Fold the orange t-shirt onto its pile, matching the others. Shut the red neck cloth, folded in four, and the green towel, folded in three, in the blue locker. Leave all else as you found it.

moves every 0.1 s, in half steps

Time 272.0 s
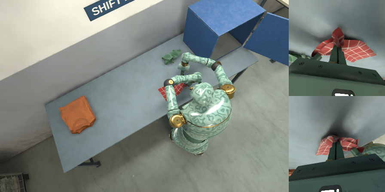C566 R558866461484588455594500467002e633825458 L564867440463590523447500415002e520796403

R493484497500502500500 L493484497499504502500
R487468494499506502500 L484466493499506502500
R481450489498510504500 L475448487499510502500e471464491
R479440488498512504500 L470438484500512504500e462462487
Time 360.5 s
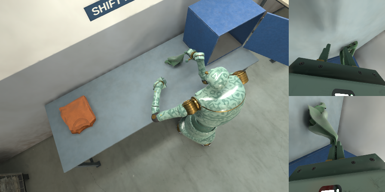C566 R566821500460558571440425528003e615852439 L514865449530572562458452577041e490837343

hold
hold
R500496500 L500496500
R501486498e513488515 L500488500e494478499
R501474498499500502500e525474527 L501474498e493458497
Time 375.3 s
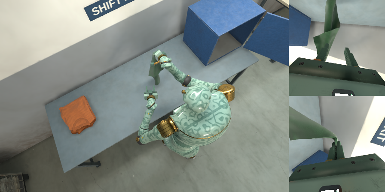C566 R496757456470550581447420530003e554789405 L480806405494537593400500494050e460820294

hold
hold
hold
hold
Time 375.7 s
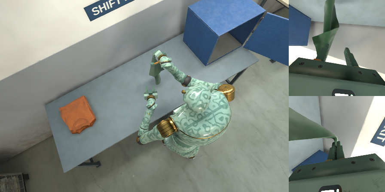C566 R496757456470550581447420530003e554789405 L480806405494537593400500494050e460820294

hold
hold
hold
hold
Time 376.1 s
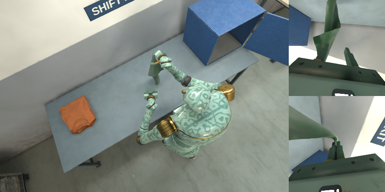C566 R496757456470550581447420530003e554789405 L480806405494537593400500494050e460820294

hold
hold
hold
hold
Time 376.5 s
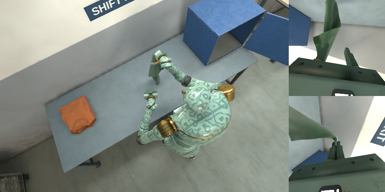C566 R496757456470550581447420530003e554789405 L480806405494537593400500494050e460820294

hold
hold
hold
hold
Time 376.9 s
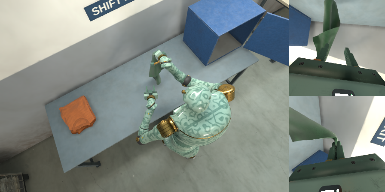C566 R496757456470550581447420530003e554789405 L480806405494537593400500494050e460820294

R501498498502498496500 L498498499500502500500
R501498498503494493500e508496512 L496498500500504500500
R500500500507492485500e513492524 L491498500500506500500
R500500500507488479500 L491498500500508500500
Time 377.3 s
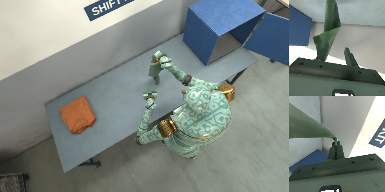C566 R496757456470549582442423525003e556788407 L479806405497537593400500497050e458819293

R500500500507484475500 L488498501500510500500
R501498498509484475500 L487496501500510500500
R501498498510484474500 L485494500500510500500
R501498498510484474500e510492516 L487496501499510502500
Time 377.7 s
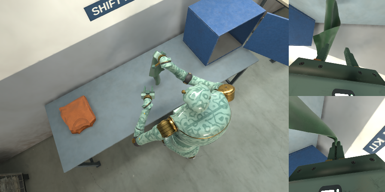C566 R496757456470550582426434513003e557787409 L476806405503537593400500504050e452813291

R501500498510484474500 L488498501499510502500
R502500501510484474500 L488496501500510500500
R502498501510482474500 L488496503498512499500
R501498498510482474500 L488496503498512499500
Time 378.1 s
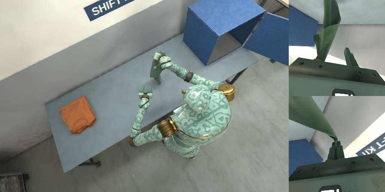C566 R496757456470550582415448501003e559785413 L474805406509537592401499511050e447806289

R501500498510484474500 L488496503500510500500
R501500498510484474500 L488496503500510500500
R501498498510484474500e509488515 L489496504500510500500
R500498500510484474500 L489496504500510500500
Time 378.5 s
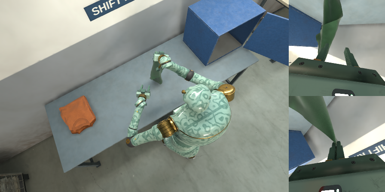C566 R496757456470550581406468485003e561784415 L471805407518538591402500519050e442800289

R502500501508484473500 L491496505500512500500
R501500498511484472500 L490496507500512500500
R501498498510484474500 L490496507500510500500
R500498500510484474500 L493496506500510500500
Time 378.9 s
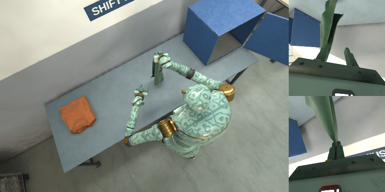C566 R496757456470550581405489472003e563782417 L468804408525538589404500527050e439795289

R501498498510482474500 L495496506499510502500
R501500498510482474500e512484517 L494496508499510502500
R503498499510484474500 L494496508500510500500
R502498501510484474500 L494496508500510500500
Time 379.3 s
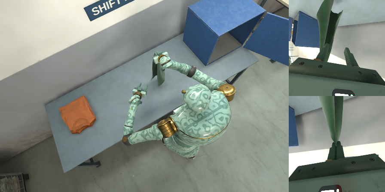C566 R496757456470550581409510460003e565779420 L467804410531539587406499535050e438793291

R501500498510484474500 L496498509498510499500
R501500498510484474500 L496498509498510499500
R501498498510484474500 L495496511500510500500
R500498500511484472500 L495496511500510500500
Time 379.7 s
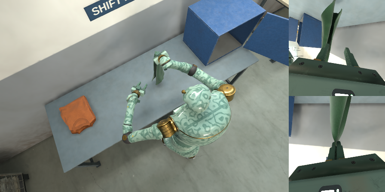C566 R496757456470550581418531451003e566777422 L466803412538539584409500542050e437793295

R500500500510484474500 L496498509500512500500
R501500498510482474500 L494496508500512500500
R501498498510482474500 L493496510499510502500
R503498499510484474500e510482511 L495496511499510502500
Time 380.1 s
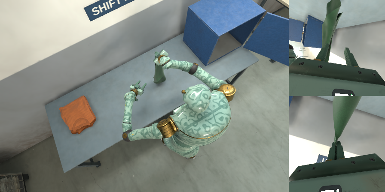C566 R496757456470550581433550445003e568775424 L464803414545540580413499549050e437794299

R502498501510484474500 L495496511500510500500
R500498500511484472500 L494496513500510500500
R501500498511484472500 L494496513500510500500
R501500498510484474500 L495498511500510500500
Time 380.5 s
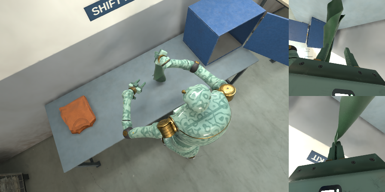C566 R496757456470550582449564443003e570771426 L463803417550540577416499555050e438795304

R501498498510484474500 L495496511500510500500
R501498498510484474500 L494496513498510499500
R501498498510484474500 L494496513498510499500
R502500501510484474500 L492496512499510502500
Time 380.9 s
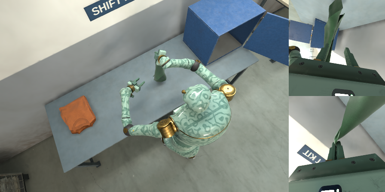C566 R496757456470550582473577443003e571769428 L462802420557540572422500562050e438795310

R502500501507484475500 L495498511499510502500
R501498498508486477500 L495496511500508500500
R501498498507488484500 L497498507500506500500
R501498498505492489500 L498498504500504500500
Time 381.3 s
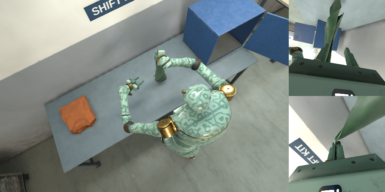C566 R496757456470550581491584446003e573767429 L460802422561541568426500567050e439795315

R501498498501496494500
hold
R501500498501500498500
hold
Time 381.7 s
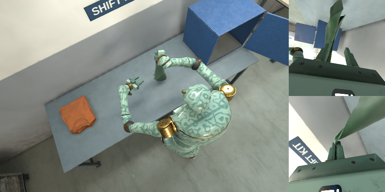C566 R496757456470550581495584446003e573766429 L460802422562541567426500568050e439795315

hold
hold
hold
hold
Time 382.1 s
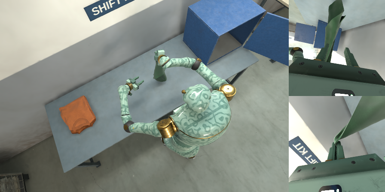C566 R496758456470550581495584446003e573766429 L460802422562541567426500567050e439795315

hold
hold
hold
hold
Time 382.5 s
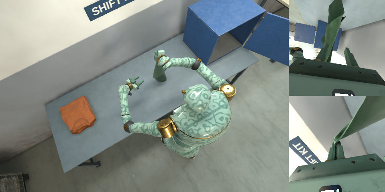C566 R496758456470550581495584446003e573766429 L460802422562541567426500567050e439795315

hold
hold
hold
hold
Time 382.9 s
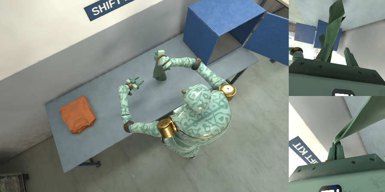C566 R496758456470550581495584446003e573766429 L460802422562541567426500567050e439795315

hold
hold
hold
hold
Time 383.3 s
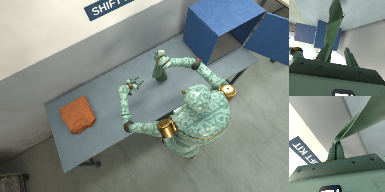C566 R496758456470550581495584446003e573766429 L460802422562541567426500567050e439795315

hold
hold
hold
hold
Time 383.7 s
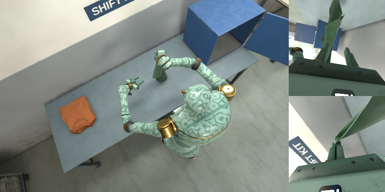C566 R496758456470550581495584446003e573766429 L460802422562541567426500567050e439795315

hold
hold
hold
hold
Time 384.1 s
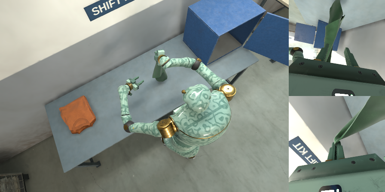C566 R496758456470550581495584446003e573766429 L460802422562541567426500567050e439795315

hold
hold
hold
hold
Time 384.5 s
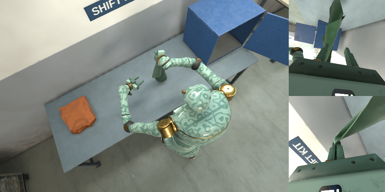C566 R496758456470550581495584446003e573766429 L460802422562541567426500567050e439795315

hold
hold
hold
hold
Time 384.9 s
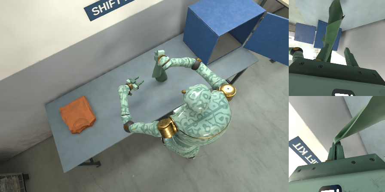C566 R496758456470550581495584446003e573766429 L460802422562541567426500567050e439795315

hold
hold
hold
hold
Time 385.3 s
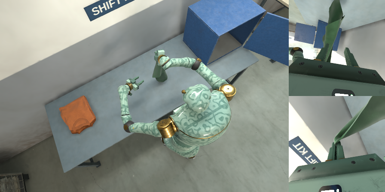C566 R496758456470550581495584446003e573766429 L460802422562541567426500567050e439795315

hold
hold
hold
hold
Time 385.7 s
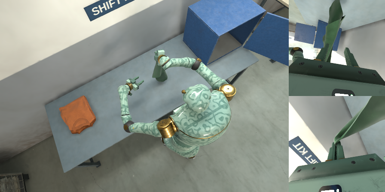C566 R496758456470550581495584446003e573766429 L460802422562541567426500567050e439795315

hold
hold
hold
hold
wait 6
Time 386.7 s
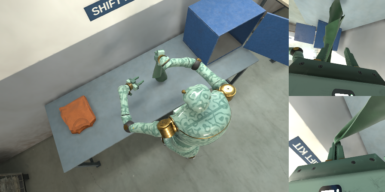C566 R496758456470550581495584446003e573766429 L460802422562541567426500567050e439795315

R503498497499496497500
R507498494496492494500
R512500492492488488500
R515502491490484482500
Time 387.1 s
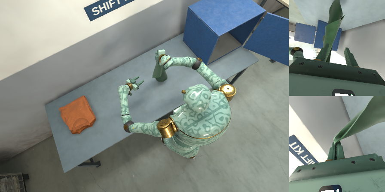C566 R497758455468555577504582443003e574766429 L460802422562541567426500567050e439795315

R516502490489482480500
R517502488488480479500
R517502488488480479500
R518502489488480479500
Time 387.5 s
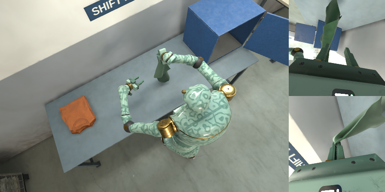C566 R501758453467566567525575438003e576764431 L460802422562541567426500567050e439795315

R518502490488480479500e518466513
R515502491487478476500e523458513 Le496494500
R515502491487478476500e518466508
R512502492488478479500e511468505
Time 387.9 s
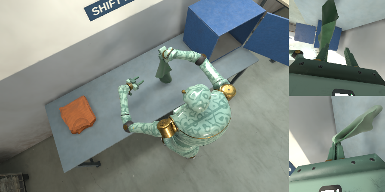C566 R504759451469577555546563438003e579758433 L461801422562541567426500568050e438794315

R511502494494476480500e513472506
R511500496497474481500
R510498498499474482500
R510498498501474483500
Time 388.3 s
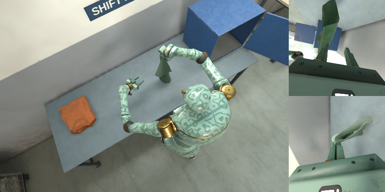C566 R505760451471582549563555445003e582754434 L460802422562541567426500567050e438794315

R508500497501472483500e508492501
R508500497499472482500
R508498497499474482500
R508500497499472482500e502490501
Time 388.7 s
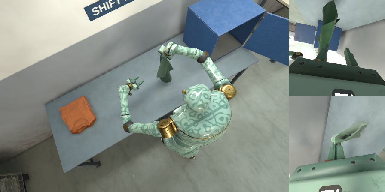C566 R507760450473587542581544462003e582752434 L461802422562541567426500567050e438794315

R508500497501472483500e510484502
R508500497501472483500
R510496498501474483500
R508500497499474482500e501486498
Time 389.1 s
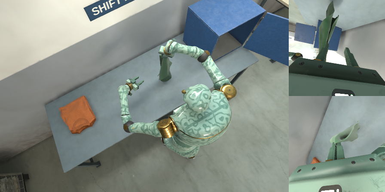C566 R509760450476590537592533480003e583750434 L461802422562541567426500567050e438794315

R507500499500472480500
R506500501501472483500e501480498
R507500499500472485500
R509500500502472486500e504486500
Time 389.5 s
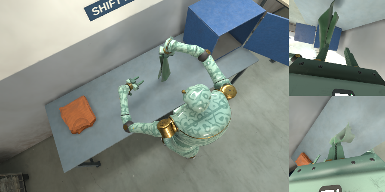C566 R510760450480592533598522497003e584746434 L460802422562541567426500567050e438794315

R508498501504470486500e506486501
R507498503506470487500
R507498503505470489500
R507498503505470489500e504500502
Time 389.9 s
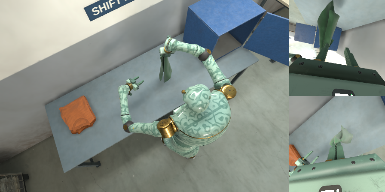C566 R512760451482593531597511522003e584745434 L460802422562541567426500567050e438794315

R508500501507470490500e512494503
R508500501507470490500e505498502
R505498502505470489500e502506501
R505500502504470491500e505500502
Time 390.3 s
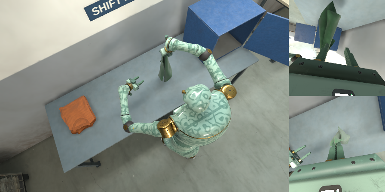C566 R513760452482593531590503544003e586745434 L461802422562541567426500567050e438794315

R505500502505470489500
R508498501505470489500
R506500501505470489500
R505500502505470489500e508498501
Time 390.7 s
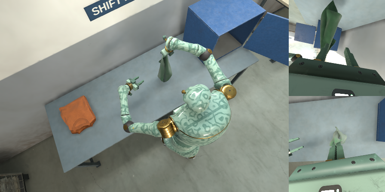C566 R514761452483594530578494563003e586745434 L460802422562541567426500567050e438794315

R505500502505468489500
R506498501506468492500
R504500500506470492500e505500502
R504500502507470490500
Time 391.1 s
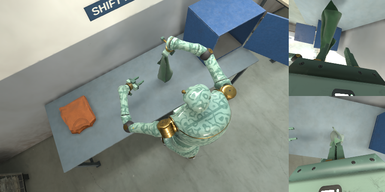C566 R515761453483594530561486578003e588745435 L461802422562541567426500567050e438794315

R504498502505470489500e506492501
R504498500505470489500
R504498500506470492500
R504500500506468492500
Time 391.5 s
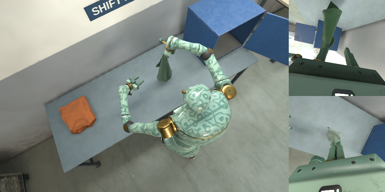C566 R515761453483594530543480588003e588745435 L460802422562541567426500567050e438794315

R504500502507468490500e508498501
R504500502507470490500
R504498500507470490500
R504500500504470491500e504502502
